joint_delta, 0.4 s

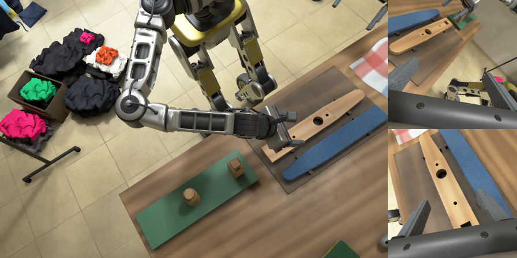R joints 79 50 -86 98 -75 48 -33, 504 -102 125, 21 65 -73, 95 -31 0, 79. L joints 2 58 16 116 -61 82 -29, 360 242 214, 17 -87 -46, -87 -35 35, 110. Torso joints 370. Base. Camera 705 -429 998, -40 11 -91, 57 81 -16

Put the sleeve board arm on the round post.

R474403524390569577326500 L500500500501500500501500 B500500500
